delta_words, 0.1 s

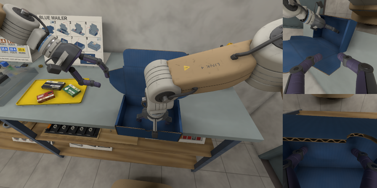R 52 476 278, 2 97 26, -99 -1 11, 100, tips 0 -59 146, 0 58 146. L -138 278 327, 69 72 0, -71 68 -17, 34, tips 0 26 146, 0 -25 147. Base. Head 6 47. Camera 1344, 0 73 68, 100 0 0

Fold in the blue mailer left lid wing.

R right 1 down 9 tipaway 0 close 1t500500501i500500501 L right 1 up 15 away 16 tipnear 14 ccw 5 tipright 8 open 1t500499500i500500500 B500500500 E500500
